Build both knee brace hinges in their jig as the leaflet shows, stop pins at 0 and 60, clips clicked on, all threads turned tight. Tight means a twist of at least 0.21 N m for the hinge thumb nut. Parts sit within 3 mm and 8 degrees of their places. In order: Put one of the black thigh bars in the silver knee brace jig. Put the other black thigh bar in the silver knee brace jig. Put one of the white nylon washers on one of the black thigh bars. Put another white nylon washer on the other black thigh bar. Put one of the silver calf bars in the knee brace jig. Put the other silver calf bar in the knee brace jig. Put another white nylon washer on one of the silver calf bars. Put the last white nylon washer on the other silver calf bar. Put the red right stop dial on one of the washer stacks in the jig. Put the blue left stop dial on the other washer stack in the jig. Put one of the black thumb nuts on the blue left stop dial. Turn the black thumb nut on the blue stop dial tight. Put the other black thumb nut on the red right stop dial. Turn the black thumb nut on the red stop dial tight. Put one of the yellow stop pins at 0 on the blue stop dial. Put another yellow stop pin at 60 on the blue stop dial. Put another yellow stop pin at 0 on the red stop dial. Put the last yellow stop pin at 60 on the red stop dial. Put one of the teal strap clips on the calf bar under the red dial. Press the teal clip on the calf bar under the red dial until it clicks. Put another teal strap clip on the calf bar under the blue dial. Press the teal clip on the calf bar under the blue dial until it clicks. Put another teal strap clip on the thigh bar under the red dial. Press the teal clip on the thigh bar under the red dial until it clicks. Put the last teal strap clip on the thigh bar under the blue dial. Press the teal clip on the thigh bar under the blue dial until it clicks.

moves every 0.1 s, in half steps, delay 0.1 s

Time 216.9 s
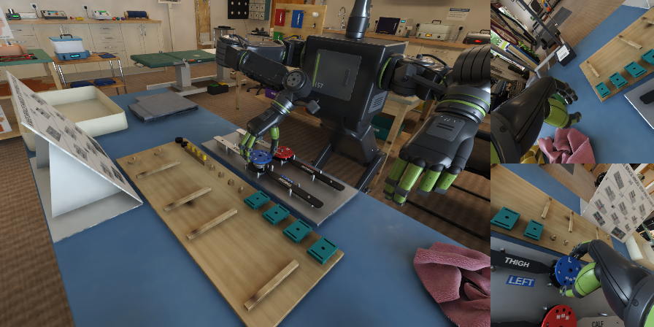C533 R514594405499600498409499459066t515506625i524587626m506588625r490543556l478542551e487534473 L569565331501600499575500566024t515473625i524433625m506433625r490460566l479461560e658539364

R499506502
R499508502
R501508503
R501508503
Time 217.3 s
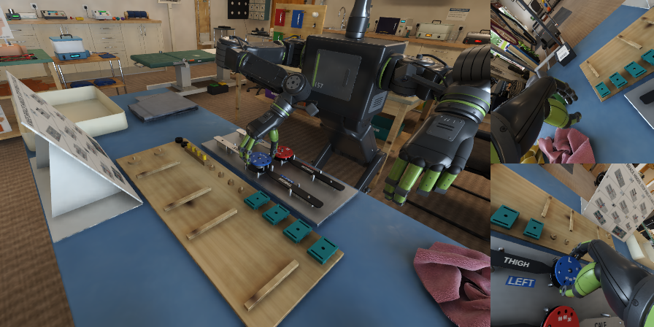C533 R513596405499600498409499459066t515506625i524587626m506588625r490543556l478542551e487535473 L569565331501600499575500566024t515473625i524433625m506433625r490460566l479461560e658539364

R501506503
R499506502
R499504502
hold
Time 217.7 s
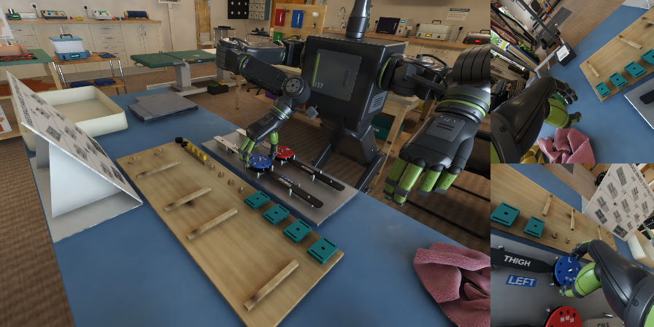C533 R513598405499600498409499459066t515506625i524587626m506588625r490543556l478542551e487536473 L569565331501600499575500566024t515473625i524433625m506433625r490460566l479461560e658539364

hold
R500498504t501508500i499496500m500497500
Rt500503500i500499500m500499500
Rt500499500i500501500m500501500
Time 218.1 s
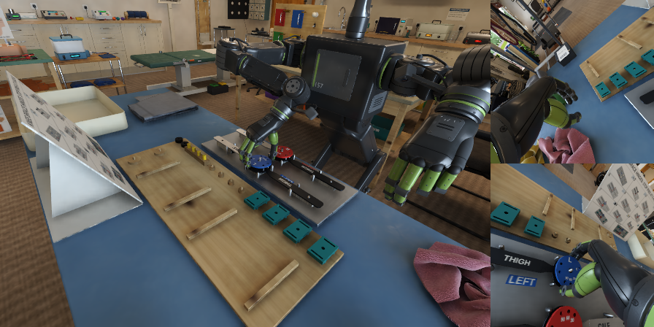C533 R514598405499600498409499459067t515506625i524587625m506588625r490543556l478542551e487536473 L569565331501600499575500566024t515473625i524433625m506433625r490460566l479461560e658539364

R499498502t500497500i500503500m500503500
Rt500497500i500503500m500503500
hold
Rt500499500i500502500m500502500r500499502l500499501
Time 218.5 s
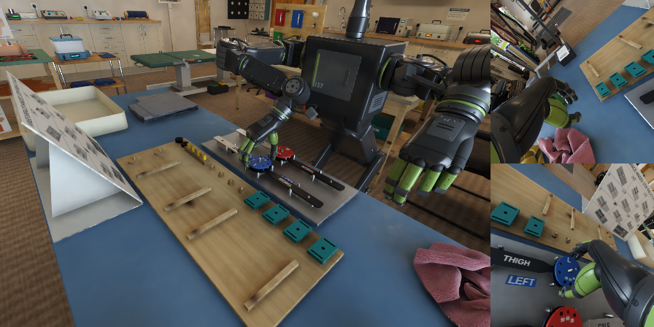C533 R513598405499600498409499459073t515503625i524590625m507591625r490543556l478542551e487536473 L569565331501600499575500566024t515473625i524433625m506433625r490460566l479461560e658539364

Rr500499504l500499503
Rt500499500r500498507l500498506
Ri500501500l501499505
Rr500500503l500500502
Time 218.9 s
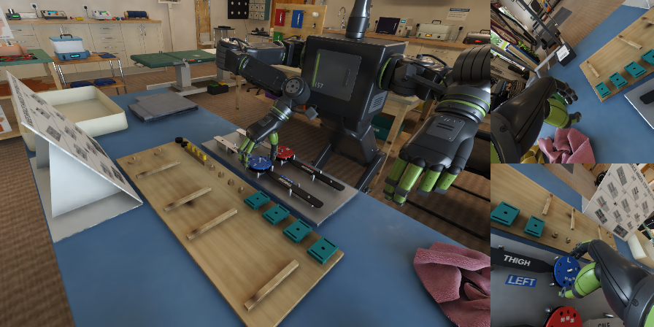C533 R513598405499600498409499459075t515502625i524592626m507592625r490540562l478539556e487536473 L569565331501600499575500566024t515473625i524433625m506433625r490460566l479461560e658539364

R501496503t500497500i500503500m500503500r500500502l500500502
R501484503r500500502
R499472504r500500502
R482466512501496498500r500500502l501500502
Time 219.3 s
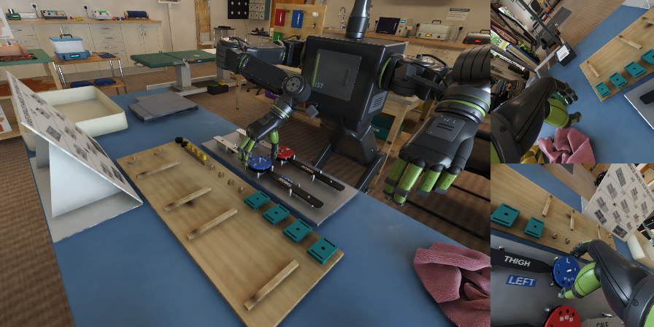C533 R513595405499600498409498459081t515499625i524594626m507595625r490541564l478539558e487535473 L569565331501600499575500566024t515473625i524433625m506433625r490460566l479461560e658539364

R461466523501492498500t500505500i500495500m500494500
R436476535500490500500t500510500i500489500m500488500
R420488543500490500500t500510500i500489500m500488500
R412494549500492500500t500510500i500489500m500488500
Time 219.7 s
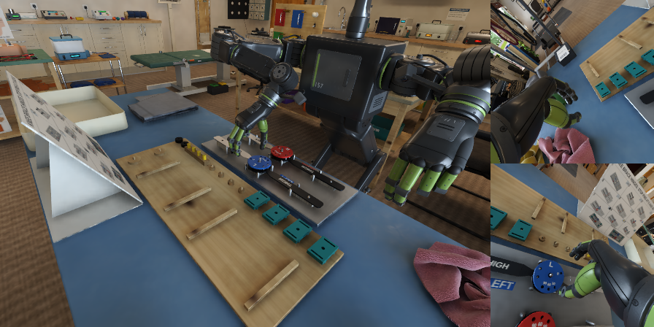C533 R501590412500600499412499453062t515507625i524585626m507585625r490541566l479539559e480531487 L569565331501600499575500566024t515473625i524433625m506433625r490460566l479461560e658539364

R412496549500492500500t500510500i500490500m500495500
R412498547502490501500t500509500i500495500m500495500
R412498547502490501500t500498500i500499500m500499500
R412498549500490500500t500503499i500496499m500494499r500500499l500500499
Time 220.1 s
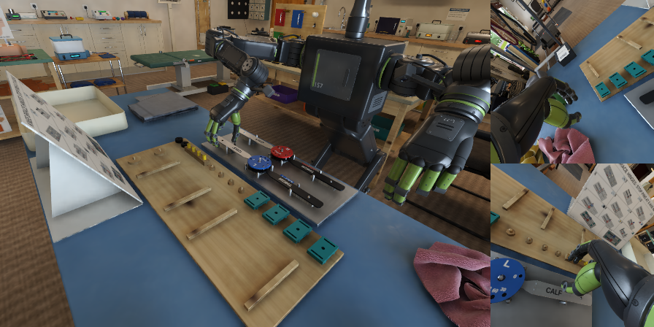C533 R482590422500600500415499447046t515516625i524577626m507578625r490541566l479539559e474531506 L569565331501600499575500566024t515473625i524433625m506433625r490460566l479461560e658539365

R412498549500490500500i500498500m500497500r500499500l500499500
R412500549500490500500i500498500m500499500
R414502547500490500500t500502500m500500501r500500501l500500501
R417510546500492500500
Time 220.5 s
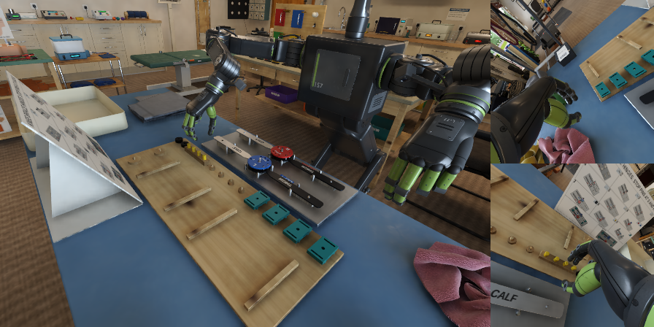C533 R463590432500600500420500440041t515518624i524574625m507575625r490540566l479539559e473533523 L569565331501600499575500566024t515473625i524433625m506433625r490460566l479461560e658539365

R425518543500492500500
R447528530500490500500
R469534518500490500500
R486530507
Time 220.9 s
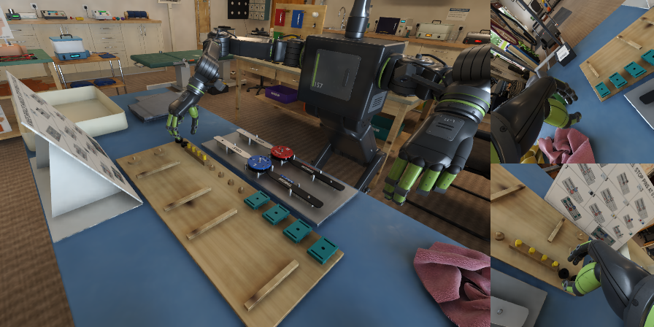C533 R451596439500600501424501435040t515519624i524574625m507575626r490540566l479539560e473536530 L569565331501600499575500566024t515473625i524433625m506433625r490460566l479461560e658539365

R497518503
hold
hold
hold
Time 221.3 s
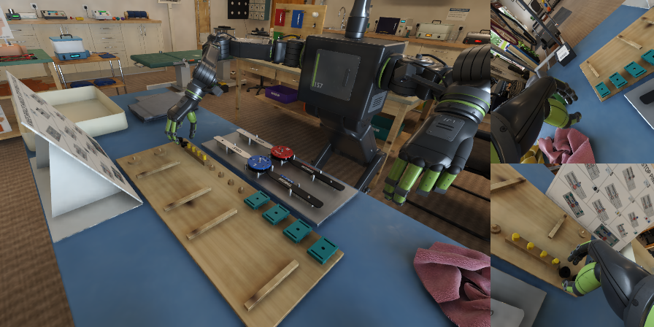C533 R450599439500600501425500434040t515519624i524574625m507575626r490540566l479539560e473537531 L569565331501600499575500566024t515473625i524433625m506433625r490460566l479461560e658539365

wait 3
R501506503
R501514503
R501518503
R502516501
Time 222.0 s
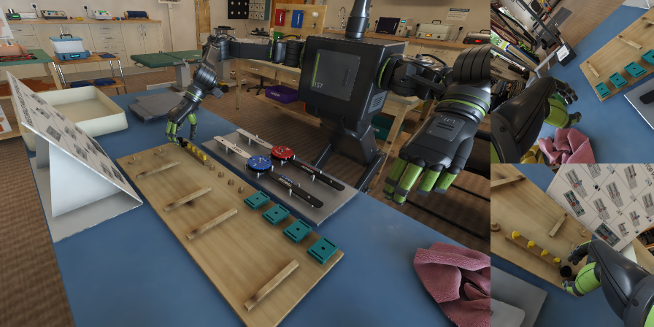C533 R450602439500600501425500434040t515519624i524574625m507575626r490540566l479539560e473539530 L569565331501600499575500566024t515473625i524433625m506433625r490460566l479461560e658539365

R502514501
R501508503
R501504503
hold
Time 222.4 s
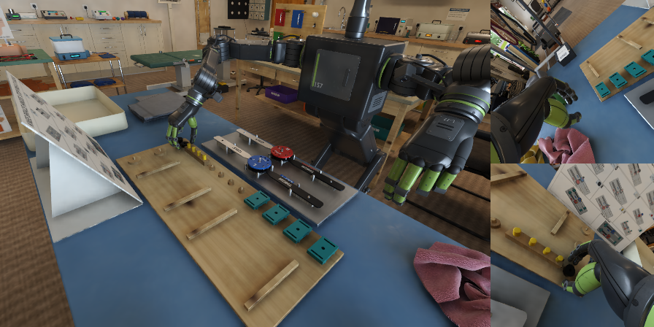C533 R451604439500600501424500434040t515519624i524574625m507575626r490540566l479539560e473540530 L569565331501600499575500566024t515473625i524433625m506433625r490460566l479461560e658539365

hold
Rt500505500i500494500m500493499
Rt500511500i500488500m500487499
Rt500511500i500489500
Rt500505500i500494500m500495500
